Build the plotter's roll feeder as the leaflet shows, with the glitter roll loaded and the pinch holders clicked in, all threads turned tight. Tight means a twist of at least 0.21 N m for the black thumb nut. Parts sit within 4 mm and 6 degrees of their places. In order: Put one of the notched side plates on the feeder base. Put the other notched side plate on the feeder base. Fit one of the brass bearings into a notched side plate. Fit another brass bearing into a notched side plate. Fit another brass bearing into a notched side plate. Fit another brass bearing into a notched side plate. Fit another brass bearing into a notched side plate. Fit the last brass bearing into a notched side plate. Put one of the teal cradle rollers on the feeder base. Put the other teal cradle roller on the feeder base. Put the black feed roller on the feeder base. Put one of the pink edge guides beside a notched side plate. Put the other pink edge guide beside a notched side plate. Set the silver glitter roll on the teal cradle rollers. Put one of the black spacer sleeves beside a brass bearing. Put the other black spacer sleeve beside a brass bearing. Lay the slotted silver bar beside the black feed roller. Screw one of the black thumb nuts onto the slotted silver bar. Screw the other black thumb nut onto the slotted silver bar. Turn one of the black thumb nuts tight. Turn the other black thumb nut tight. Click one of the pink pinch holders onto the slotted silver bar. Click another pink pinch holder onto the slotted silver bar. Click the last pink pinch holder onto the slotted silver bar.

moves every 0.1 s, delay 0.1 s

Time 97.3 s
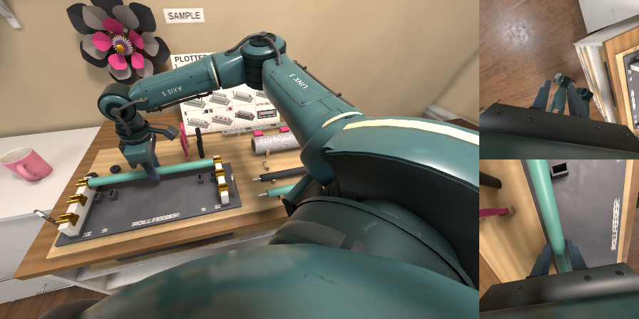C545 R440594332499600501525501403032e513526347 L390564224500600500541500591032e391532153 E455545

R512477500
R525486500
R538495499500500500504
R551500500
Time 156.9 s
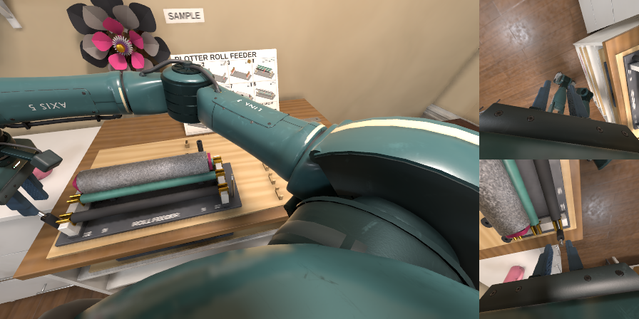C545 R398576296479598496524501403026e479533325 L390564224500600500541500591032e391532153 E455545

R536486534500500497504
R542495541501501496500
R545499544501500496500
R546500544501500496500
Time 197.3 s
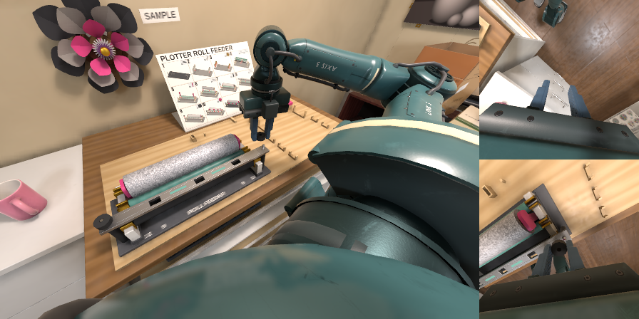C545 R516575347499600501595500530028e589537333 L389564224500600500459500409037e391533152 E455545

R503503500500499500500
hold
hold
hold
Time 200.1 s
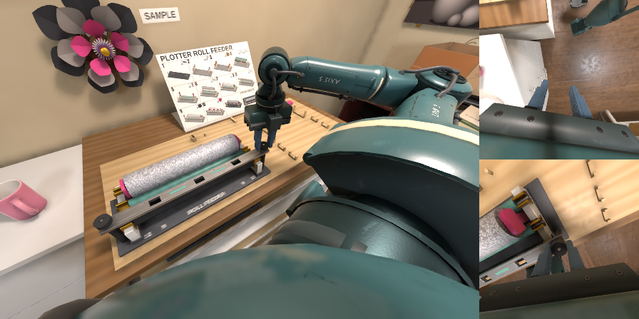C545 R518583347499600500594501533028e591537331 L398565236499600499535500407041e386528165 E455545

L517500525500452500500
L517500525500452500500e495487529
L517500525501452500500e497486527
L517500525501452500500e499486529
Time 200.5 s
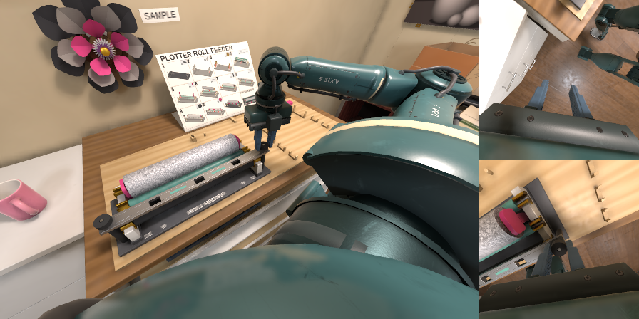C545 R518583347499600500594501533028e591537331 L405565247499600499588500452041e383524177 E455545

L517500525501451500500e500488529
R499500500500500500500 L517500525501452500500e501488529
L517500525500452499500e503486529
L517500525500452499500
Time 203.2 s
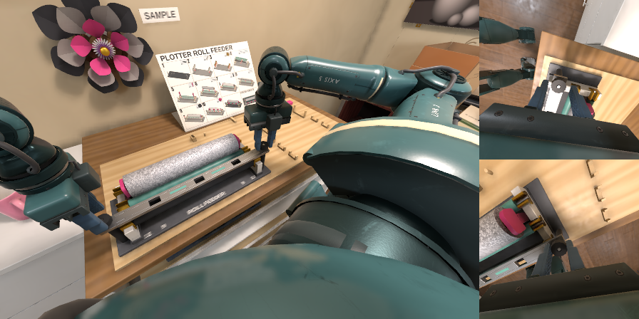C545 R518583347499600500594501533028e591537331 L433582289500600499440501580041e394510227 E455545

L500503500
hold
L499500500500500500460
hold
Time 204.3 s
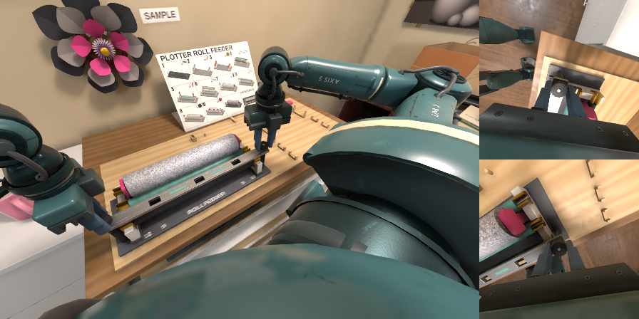C545 R518583347499600500594501533028e591537331 L433584289500600499440501580028e393511227 E455545

L499500501500538500500
L499500501500550500500
R499500500500503500500 L500500501500554500500
R499500500500519500500 L500500501500557500500e498506501
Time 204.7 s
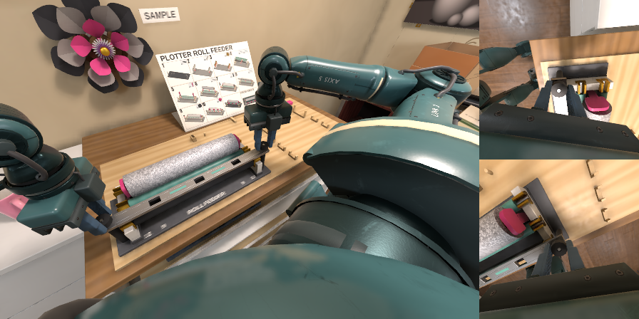C545 R518583347499600500594501533028e591537331 L433584289500600499482501598028e393513227 E455545

R499500500500537500500 L500500501500558500500
R499500500500549500500 L500500501500557500500
R499500500500556500500 L500500500500557500500
R499500500500558500500 L500500500500557500500
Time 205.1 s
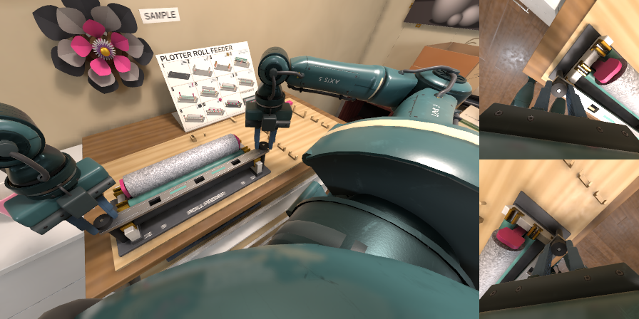C545 R518583347499600500599501488028e591537331 L433584289499600499561501579028e391517228 E455545

R499500500500558500500 L500500500500557500500
R499500500500558500500 L500500500500557500500e498505499
R499500500500558501500 L500500500500557500500
R499500501500559501500 L500500500500557500500
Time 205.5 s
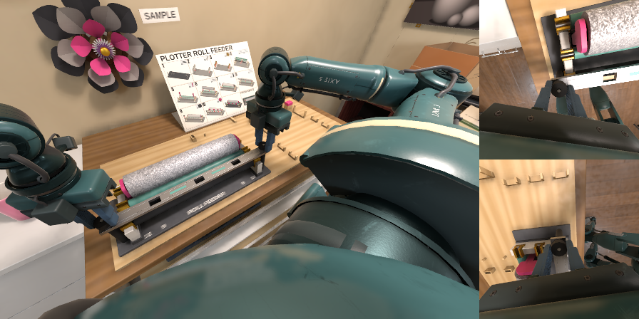C545 R518583347499600500557501418028e591537331 L433584289499600500600501508028e391520228 E455545

R499500501500559500500 L500500500500557500500
R499500501500558501500 L500500500500557500500
R499500501500558501500 L499500500500557500500e498504498
R499499501500558500500 L499500500500557500500
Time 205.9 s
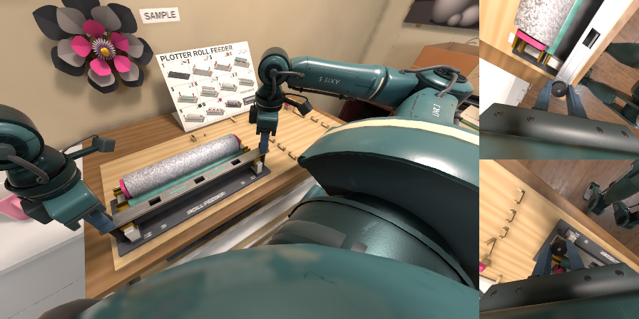C545 R518583347499600501465500406028e591537331 L433584289499600501565501424028e389524227 E455545

R499499501500558501500 L499500500500557500500
R499499501500558501500 L499500500500557500500
R499499501500558500500 L499500500500557500500
R499499501500557501500 L499500500500557500500e500504501
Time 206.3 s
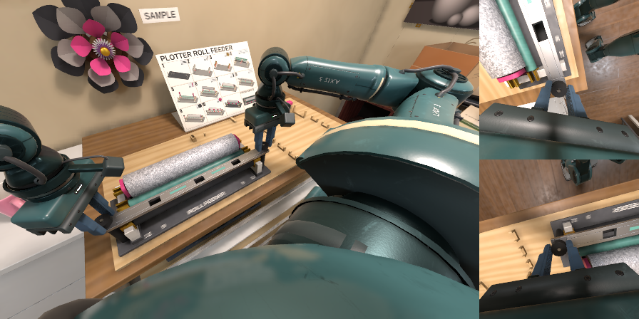C545 R518583347499600501411500455028e591537331 L433584289500600501497501400028e389526227 E455545

R500499501500558501500 L499500500500557500500
R500499501500558500500 L499501500500557500500
R500499501500558500500 L499501500500557501500
R500499500500558501500 L498501500500557501500e501502502
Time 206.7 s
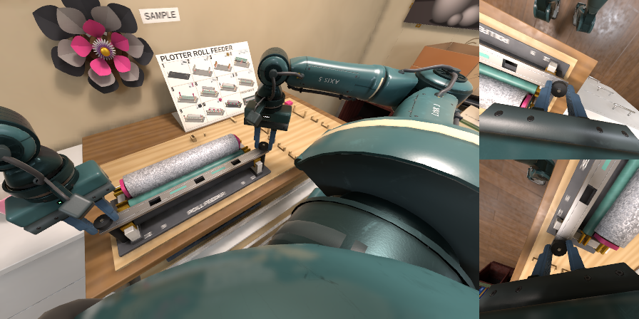C545 R518583347500600501411499546028e591537331 L433584289501600501418501443028e388529227 E455545

R500499500500557501500 L498501500500556500500
R500499500500553500500 L499501500500552501500
R500499500500546500500 L499501500500545501500
R500499500500528500500 L499500501500528500500
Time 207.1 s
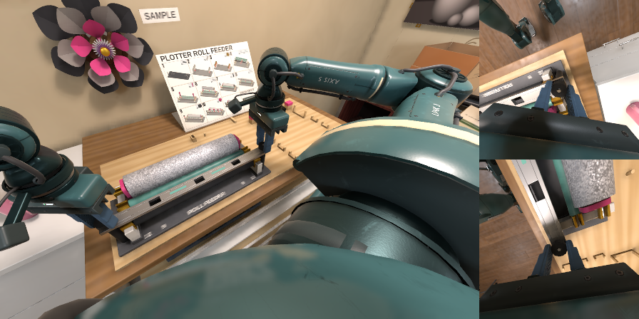C545 R518583347500600501464499593028e591537331 L433584288501600500401501510028e388530227 E455545

R500499500500510500500
hold
hold
R500499500500500500510 L499500500500500501510
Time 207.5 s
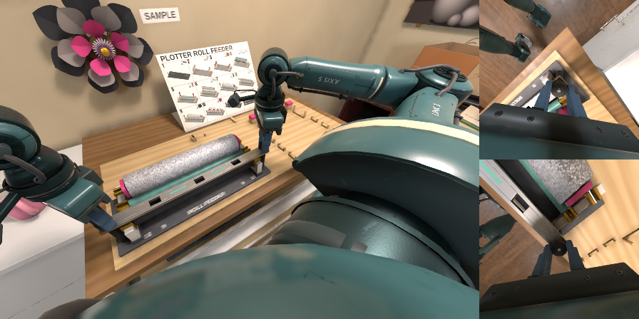C545 R518583347500600500488500599028e591537331 L433584288501600500406501534028e388531227 E455545

R500499500500500500509 L499500500500500501509
hold
hold
R500500500500490500500 L501500500500489500500
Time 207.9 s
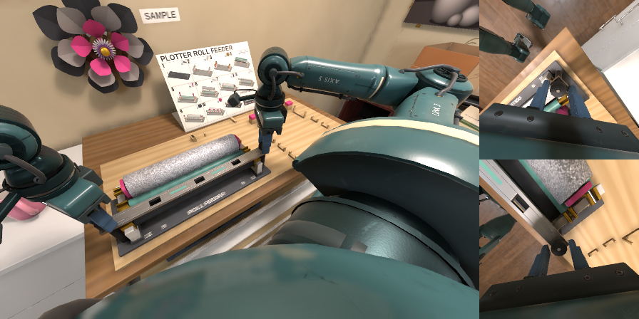C545 R518583347500600501488499599037e591537331 L433584288500600500406500535037e389531228 E455545

R500500500500472500500 L500500500500472500500
R500500500500456500500 L500500500500457500500
R500500500500448500500 L500500500500449500500
R499500501500444500500 L501500500500445500500
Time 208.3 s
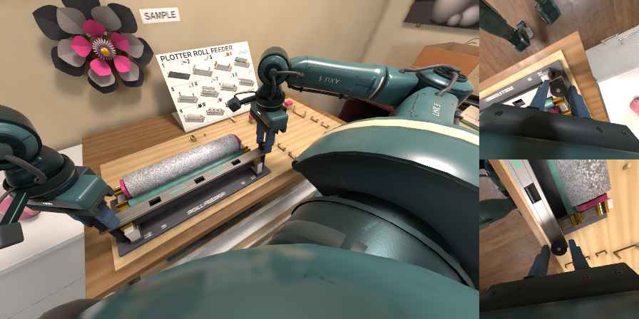C545 R518583347500600501453499588037e591537331 L433584289500600500400500499037e389530228 E455545

R499500501500442500500 L501500500501444500500
R500500500501442500500 L500500500501444500500e500493498
R500500500501443500500 L500500500500443500500
R500500500500443500500 L500500500500443499500
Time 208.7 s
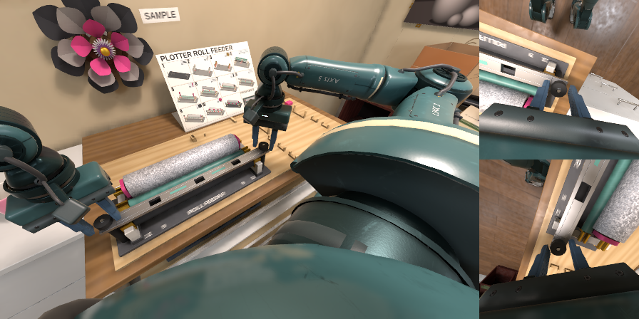C545 R518583347499600501403499524037e591537331 L433585288500600501432500427037e389528227 E455545

R499500500500442500500 L500500501500444500500
R499500500500442500500 L500500501500444500500
R500500500500443500500 L501500500500444500500
R500500500500443500500 L500500500500443500500e501493500
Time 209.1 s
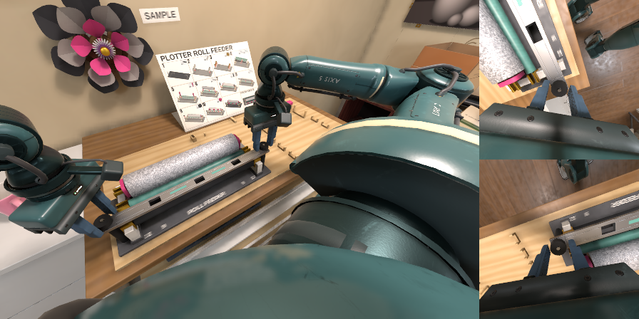C545 R518583347499600501417500444037e591537331 L433584289499600500508500400037e389527228 E455545

R500500499500442500500 L500500500500443500500
R500500499500442500500 L500500501501443500500
R500500500500442500500 L500500500501443500500
R500500500500443500500 L499500500500444500500
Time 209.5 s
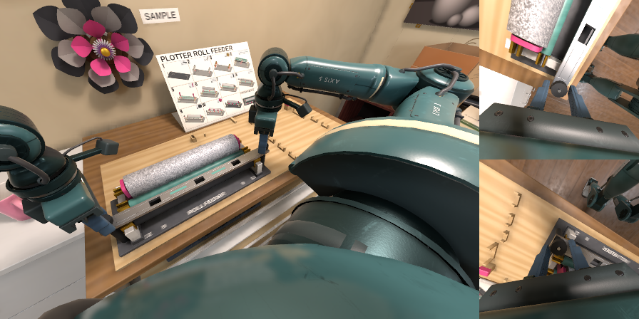C545 R518583347499600500498500400037e591536331 L433585289499600501586501448037e390524227 E455545

R500500499500443500500 L499500500500444500500e503491501
R500500499500442500500 L500500500500444500500
R500500500500442500500 L500499500500444500500
R500500500500443500500 L500499500500443500500
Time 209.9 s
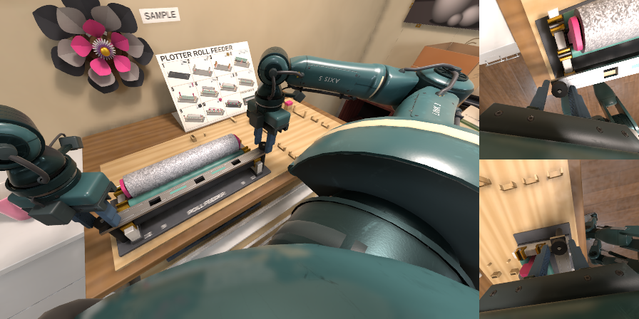C545 R518583347499600500566501425037e591536331 L433585289499600500598501518037e390521228 E455545

R500500500500443500500 L499500500500443500500
R501500500500442500500 L500501500500443500500
R501500500500442500500 L500500500500444500500
R501500500500443500500 L500500500500447500500e503490500
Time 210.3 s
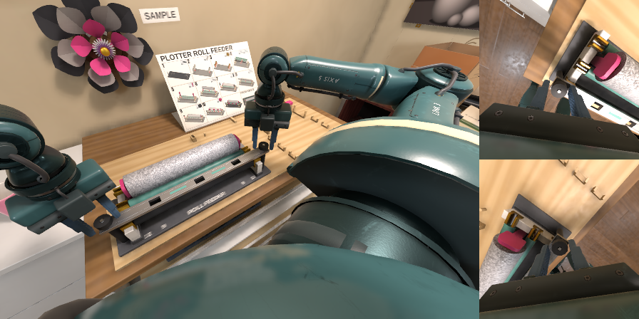C545 R518583347499600500600501500037e591536331 L433585289499600499553501585037e391519228 E455545

R500500500500443500500 L500500500500451500500
R500500500501445500500 L500500500500463500500
R500500500500450500500 L500500500500482500500
R500500500500463500463 L500500500500496500463
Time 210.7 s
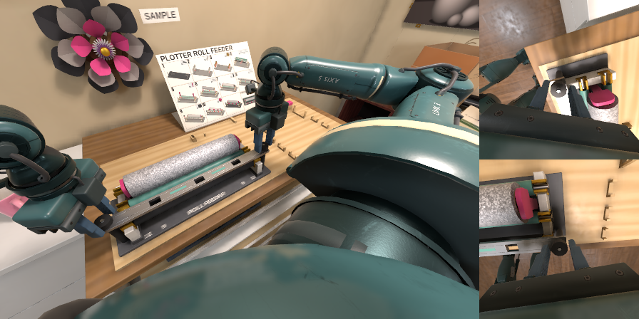C545 R518583347500600500567500574037e591536331 L433585289499600499486501599037e392516227 E455545

R500500500500482500500 L500500500500500500500
hold
hold
hold
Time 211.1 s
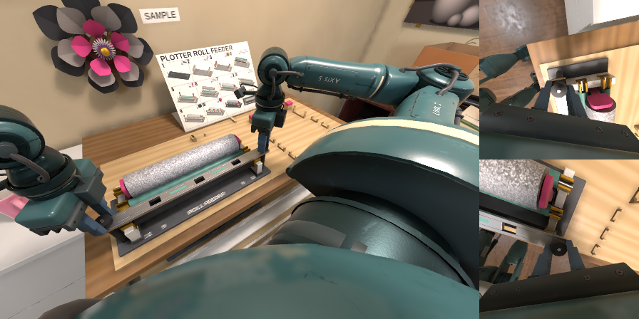C545 R518583347500600500539500592028e591536331 L433585289500600499482501598028e392515227 E455545

R500500500500500500500
R500500500500510500500
R500500499500528500500
R500500499500544500500 L500500501500510500500
R500500499500553500500 L500500501500528500500
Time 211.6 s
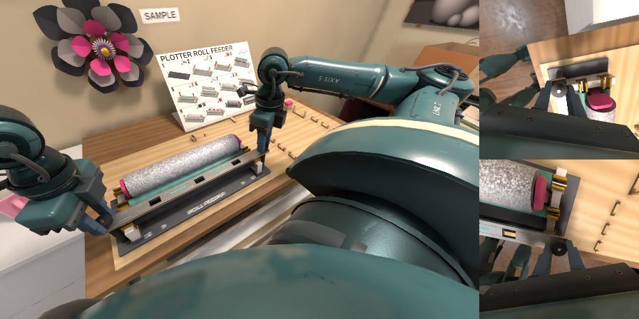C545 R518583347500600500555500584028e591536331 L433585289500600499482501598028e392515227 E455545

R499500499500556500500 L500500501500544500500
R499500499500557500500 L500500501500553500500
R499500499500558501500 L500500501500556500500
R499500499500558501500 L500500501500558500500e498504499
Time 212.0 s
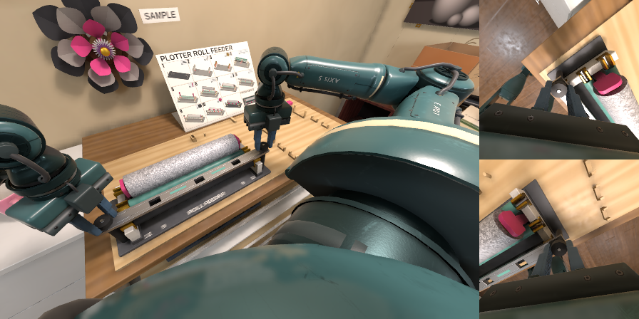C545 R518583347500600500598500519028e591536331 L433585289499600499537501593028e391518228 E455545

R499500499500558501500 L500500500500558500500
R499500499500558501500 L500500500500558500500
R498500500500558501500e500502501 L500500500500557500500
R498500500500558501500 L500500500500557500500
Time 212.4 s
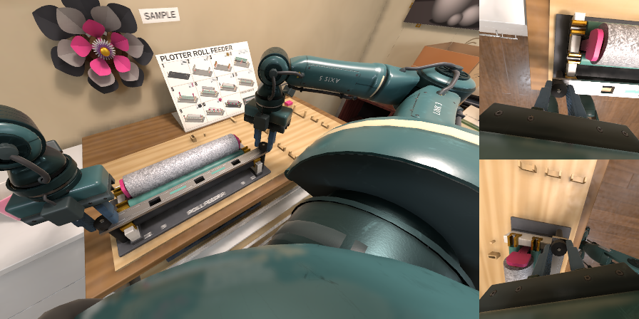C545 R518583347499600500572501431028e591536331 L433585289499600500597501524028e390522228 E455545

R498500500500558501500 L500500500500557500500
R498500500500558501500 L500500500500557500500
R498500500500557501500 L499500499500557500500e499504500
R498500500500557501500e500501501 L499500499500557500500
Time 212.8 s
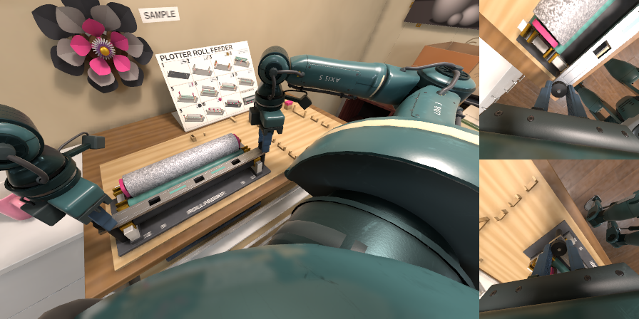C545 R518583347499600500506500400028e591536331 L433584289499600501588501453028e390524228 E455545

R499500501500558501500 L499500499500557500500
R499500501500558501500 L499500500500557500500
R499500501500558501500 L499500500500557500500e499502500
R499500501500558500500e500500501 L498500500500557500500
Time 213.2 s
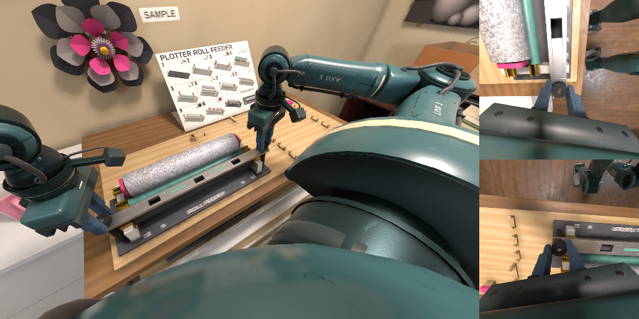C545 R518583347499600500430500429028e592536331 L433584289500600501524501403028e389526227 E455545

R499500501501557500500 L498500500500557501500
R499500501501557500500 L498500500500557501500
R499500501500558500500 L498500500500557501500
R500500501500558500500 L498500500500557501500e500501501
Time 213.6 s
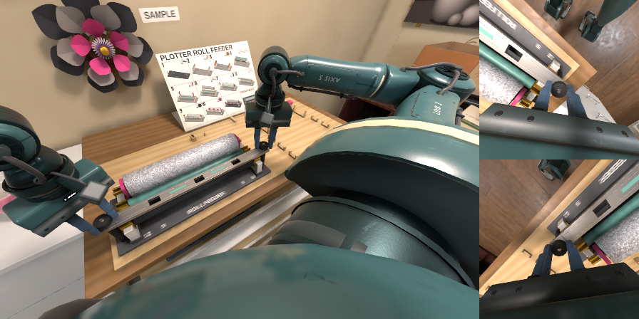C545 R518583347499600501400499505028e591536331 L433584289500600501443501418028e389528227 E455545

R500500501500558500500e500500501 L498500501500557500500
R500500501500558500500 L498500501500557500500
R500500500500555500500 L498500501500555501500
R500500500500551500500 L498500501500550500500e501500502
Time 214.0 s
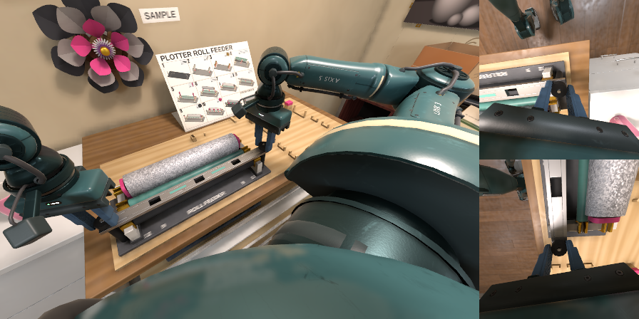C545 R518583347500600500438499579028e591536331 L433584289501600500401501487028e388530228 E455545

R500500500500537500500 L499500501500536500500
R500500500500518500500 L499500501500518500500
hold
hold
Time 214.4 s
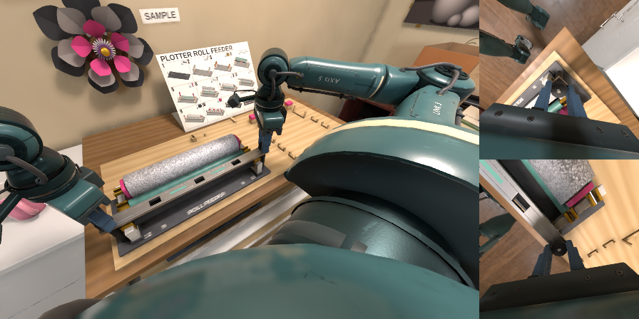C545 R518583347500600500487500599028e591536331 L433585288500600499408501539028e389531228 E455545

R500500500500500500510 L499500501500499500510
R500500500500500500509 L499500501500499500509
hold
hold
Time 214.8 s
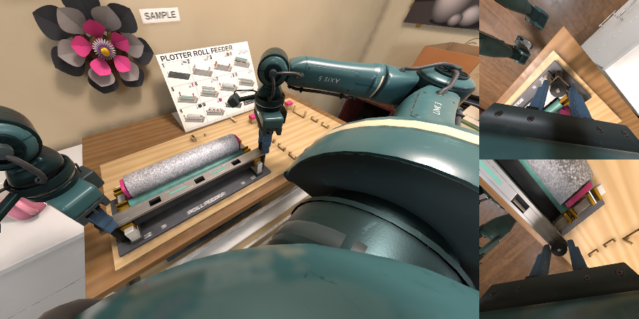C545 R518583347500600500488500599037e591536331 L433585289500600499408501540037e389531228 E455545

R500500500500497500500 L500500500500497500500
R500500500500481500500 L500500500500481500500
R500500500500463500500 L500500500500463500500
R500500500500451500500 L501500500500451500500
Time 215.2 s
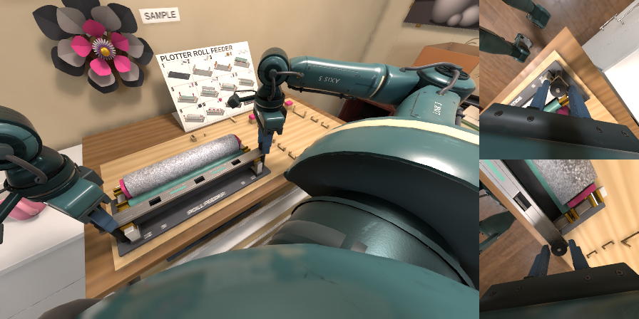C545 R518583347500600500476499597037e591536331 L433585289500600499404501529037e389531228 E455545

R500500501501445500500 L501500500500446500500
R500500501501443500500 L500500500500443500500
R500500500500442500500 L500500499500442500500
R499500500500442500500 L500500500500442500500e501493500
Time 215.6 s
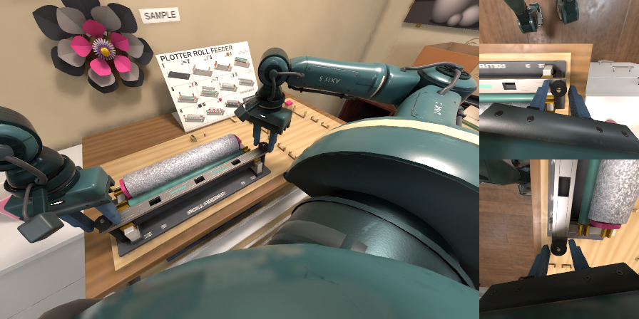C545 R518583347499600501415499553037e592536330 L433585289500600500411500454037e389530227 E455545

R499500500500443500500 L501500500500443500500
R499500500500443500500 L501500500500442500500
R500500500500442500500 L500500500500442500500
R500500500500442500500 L500500501500443500500
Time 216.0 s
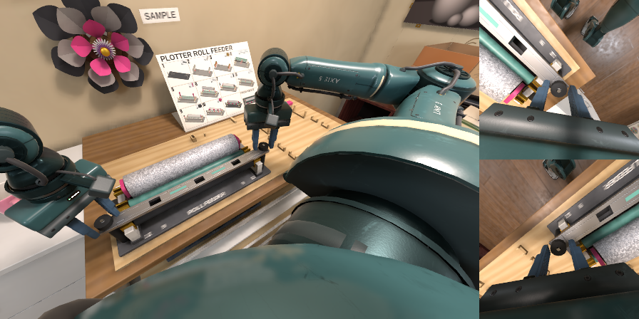C545 R518583347499600501404499472037e591536331 L433585289500600500475500403037e389528227 E455545

R500500500501443500500 L500500501500443500500e502492501
R499500500500443500500 L500500500500442500500
R500500500500442500500 L500499500500442500500
R500500499500442500500 L500500500500443500500
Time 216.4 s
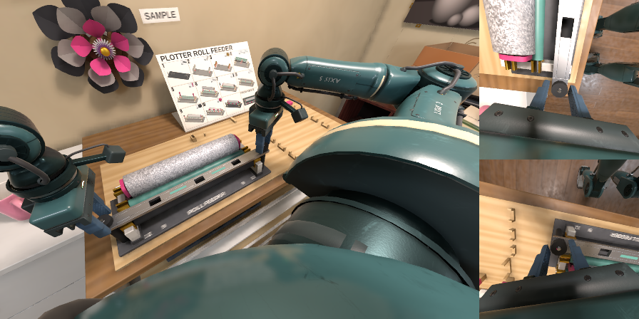C545 R518583347499600501457500410037e591536331 L433585289499600500556501417037e389525227 E455545

R500500499500443500500 L500500500500443500500
R500500499500443500500 L500500500500442500500
R500500500500442500500 L499500501500442501500
R500500500500442500500 L499500500500443501500e502491500
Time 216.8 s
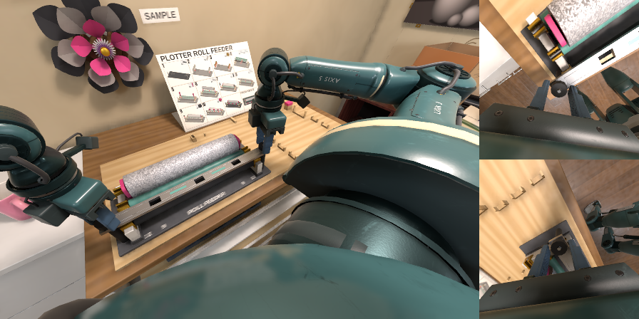C545 R518583347499600500540501408037e591535331 L433585289499600500599501488037e390523228 E455545

R500500500500443500500 L500500500500443500500
R500500500500443500500 L500500500501443500500
R500500500500443500500 L499500500500443500500
R501500500500443500500 L500500500500443500500
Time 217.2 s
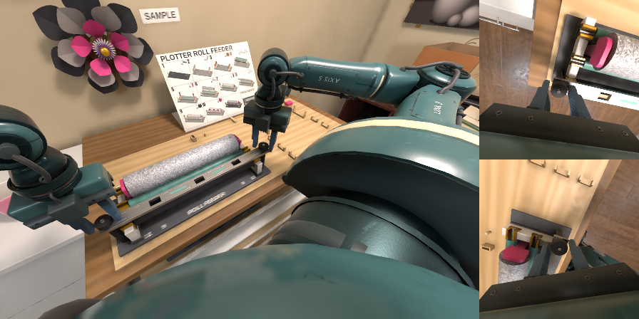C545 R518584347499600500595501469037e591536331 L433585289499600500575501566037e391520228 E455545

R501500500500442500500 L500500500500442500500e503490500
R501500500500442500500 L500500499500442500500
R500500500500444500500 L500499500500443500500
R500500500500447500500 L500500500500447500500
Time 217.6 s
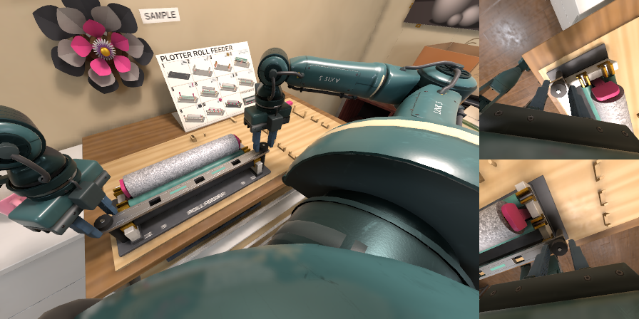C545 R518584347499600500586501551037e591535331 L432585289499600499500501600037e392517227 E455545

R500500500501454500463 L500500500500455500463
R500500500501473500500 L500500499500473500500
R500500500500490500500 L500500500500490500500
hold
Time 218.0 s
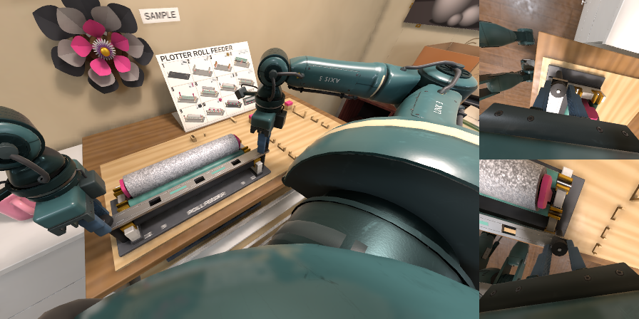C545 R518584347499600501540499592029e591535331 L433585288500600499441501581029e392514227 E455545

R500500500500503500500 L500500501500503500500
R499500499500519500500 L500500501500519500500
R499500499499537500500 L500500501500537500500
R499500499499549500500 L500500501500550500500
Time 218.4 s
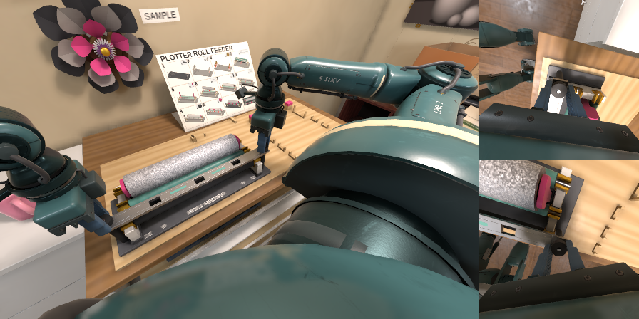C545 R518584347500600501548499588028e591535331 L433585289500600499449501586028e392515227 E455545

R499500499500555500500 L500500501500556500500
R499500499500558501500 L500500501500558500500e499506501
R499500499499558501500 L500500501500558500500
R499500499499558501500 L500500501500558500500
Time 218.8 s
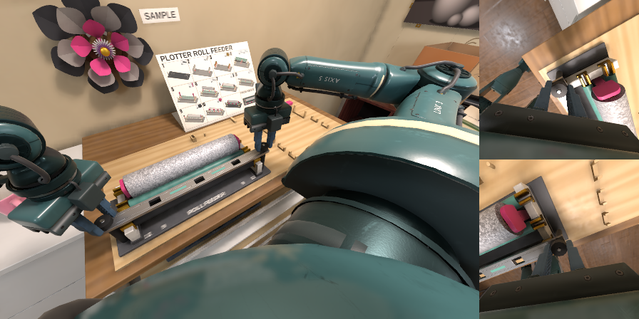C545 R518583347500600500596500529028e591535331 L433585289499600499524501597028e391518227 E455545

R499500499500558501500 L500500500500558500500
R499500500500558501500 L500500500500558500500
R498500500500558501500 L500500500500557500500
R498500500500559501500 L500500500500557500500e499504500
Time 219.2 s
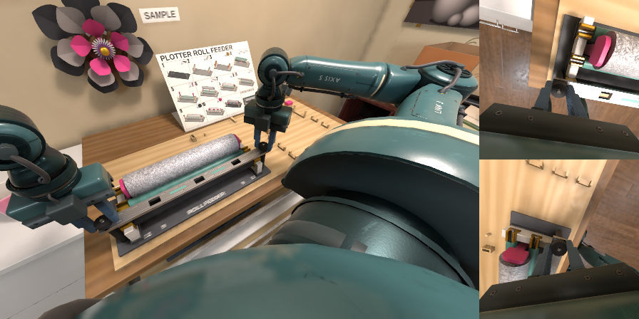C545 R518583347499600500586501448028e591535330 L433585289499600500589501546028e390521228 E455545

R499500500500558501500 L500500500500558500500
R499500500500557501500 L500500499500558500500
R499500500500557501500 L499500499500557500500
R499500500500558501500 L499500499500557500500
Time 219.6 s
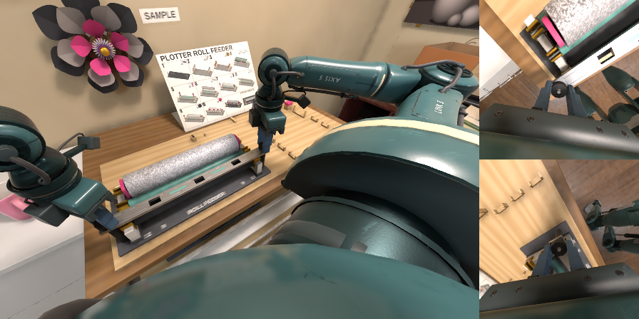C545 R518584347499600500507500400028e592535330 L433585289499600501589501454028e389525227 E455545

R499500500500558500500e500504500 L499500499500557500500e498503501
R499500500500557500500 L499500499500557501500
R499500500500559500500 L498500499500558501500
R499500500500558500500 L498500500500558501500
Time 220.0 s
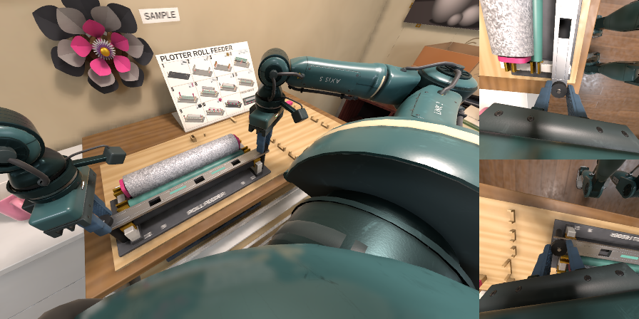C545 R518584347499600501438500422028e591536330 L433585289500600501535501406028e389526227 E455545

R499500500500557500500 L498500500500557501500
R499500500500557500500 L498500500500557501500
R499500500500558500500 L498500500500557501500e500501500
R500500500500558500500 L498500500500558501500
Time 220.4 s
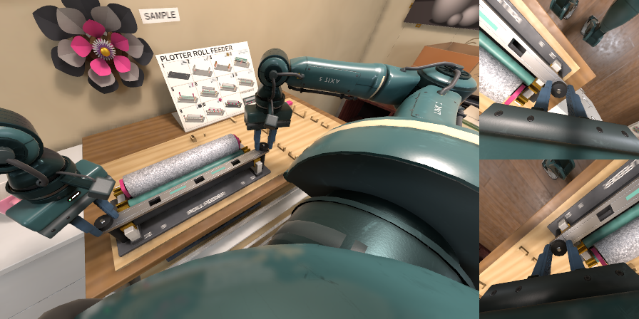C545 R518584347499600501400499505028e591536331 L433585289500600500444501417028e388529227 E455545

R500500500500558500500 L498500501500558500500
R500500500500557500500 L498500501500557500500
R500500500500557500500 L498500501500557501500
R499500500500553500500 L498500501500553500500
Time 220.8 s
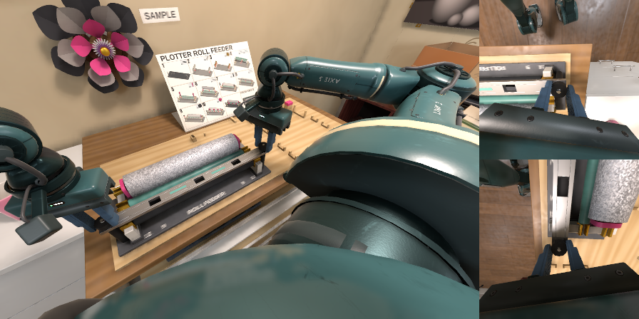C545 R518584347500600501430499572028e591536331 L433585288501600500403501476028e388530227 E455545

R500500500500546500500 L498500501500545500500e500499500
R500500500500528500500 L499500501500528500500
L499500501
hold
